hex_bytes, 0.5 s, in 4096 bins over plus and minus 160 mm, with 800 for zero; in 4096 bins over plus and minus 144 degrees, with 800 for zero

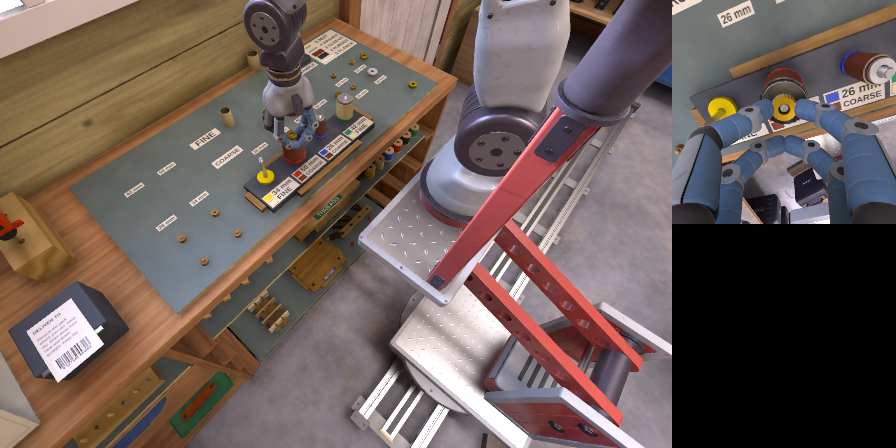R -88 510 507, 0 100 0, 87 0 50, 16, tips 19 -15 146, 18 17 146, -18 5 142, -18 -4 142. Base. Camera 1444, 1 87 49, 100 -1 0

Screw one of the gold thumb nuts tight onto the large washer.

8077B48008017FB908FD8800800800800800800800800800800800800800800800
